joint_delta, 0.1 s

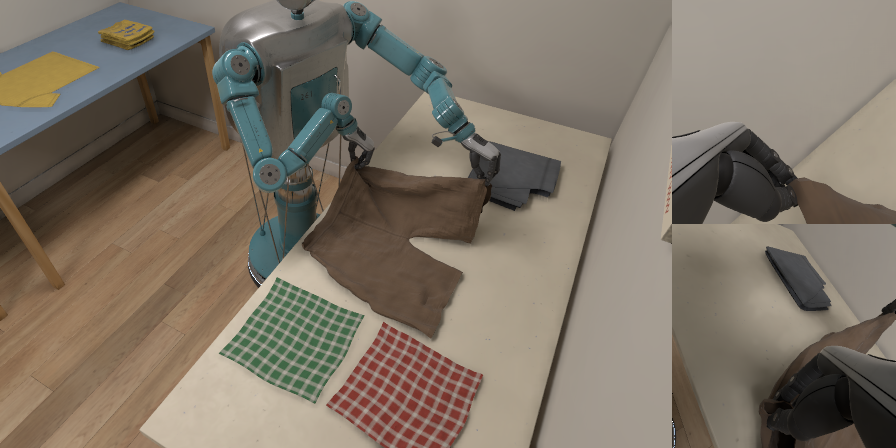R joints 48 18 -67 129 33 -103 46, 322 -6 901, -16 -13 -98, 77 61 -21, 0, tips 14 41 125, 21 53 126, 2 47 124. L joints 70 21 -63 77 15 -68 66, 696 135 967, 32 -2 -95, -93 -19 -31, 0, tips 15 -40 124, 21 -51 126, 5 -41 122. Torso joints 309. Base. Camera 1136 -929 1852, -49 51 -71, 71 70 0

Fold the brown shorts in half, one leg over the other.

R499506503501503504497500t505533484i497476489m503492495 L502494499492499501499501t504470485i498522489m500504497 B504494496
